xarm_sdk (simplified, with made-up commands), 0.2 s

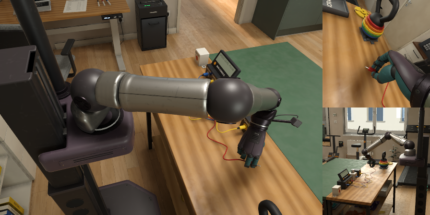R 544 -163 83, 5 -4 -100, -70 -71 -1, 6, tips 15 35 124, 24 56 125, 6 56 125, -10 43 56, -22 42 51. Base. Camera 106 -502 816, 20 67 -71, 96 -28 1
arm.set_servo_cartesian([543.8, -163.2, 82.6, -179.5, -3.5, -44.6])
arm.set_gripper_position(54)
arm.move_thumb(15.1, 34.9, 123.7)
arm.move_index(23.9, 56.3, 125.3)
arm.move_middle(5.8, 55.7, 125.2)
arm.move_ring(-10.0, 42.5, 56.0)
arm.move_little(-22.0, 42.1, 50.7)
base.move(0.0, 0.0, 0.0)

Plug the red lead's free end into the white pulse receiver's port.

arm.set_servo_cartesian([543.8, -162.1, 82.7, -179.6, -3.6, -44.6])
arm.set_gripper_position(0)
arm.move_thumb(16.1, 49.2, 118.8)
arm.move_index(22.4, 48.5, 122.3)
arm.move_middle(5.4, 49.3, 121.9)
arm.move_ring(-10.1, 42.8, 56.0)
arm.move_little(-21.6, 42.1, 50.5)
base.move(0.0, 27.2, 0.0)
